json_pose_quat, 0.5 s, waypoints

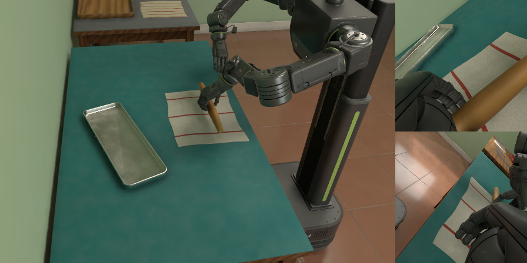R 358 -221 88, 0 0 -100, 3 100 0, 36, tips 13 15 105, 18 64 105, 3 64 105, -10 64 102, -23 66 92. L 459 -12 54, -6 -14 -99, -100 3 6, 31, tips 13 -17 105, 17 -61 105, 3 -60 105, -10 -60 102, -24 -58 92. Base. Camera 777 1151 895, -18 -75 -63, -98 20 4
{"right": {"position": [0.358, -0.221, 0.088], "rotation": [0.000, -0.017, -1.000, -0.001], "gripper": 0.036, "thumb": [0.013, 0.015, 0.105], "index": [0.018, 0.064, 0.105], "middle": [0.003, 0.064, 0.105], "ring": [-0.010, 0.064, 0.102], "little": [-0.023, 0.066, 0.092]}, "left": {"position": [0.459, -0.012, 0.054], "rotation": [0.072, 0.695, -0.715, 0.030], "gripper": 0.031, "thumb": [0.013, -0.017, 0.105], "index": [0.017, -0.061, 0.105], "middle": [0.003, -0.060, 0.105], "ring": [-0.010, -0.060, 0.102], "little": [-0.024, -0.058, 0.092]}, "base": [0.000, 0.000, 0.000]}

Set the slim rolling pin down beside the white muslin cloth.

{"right": {"index": [0.018, 0.064, 0.106], "ring": [-0.010, 0.065, 0.102]}, "left": {"position": [0.465, -0.016, 0.024], "rotation": [0.063, 0.685, -0.725, 0.019], "gripper": 0.017, "thumb": [0.013, -0.034, 0.101], "index": [0.017, -0.051, 0.103], "middle": [0.003, -0.054, 0.103], "ring": [-0.010, -0.057, 0.101], "little": [-0.023, -0.057, 0.092]}}
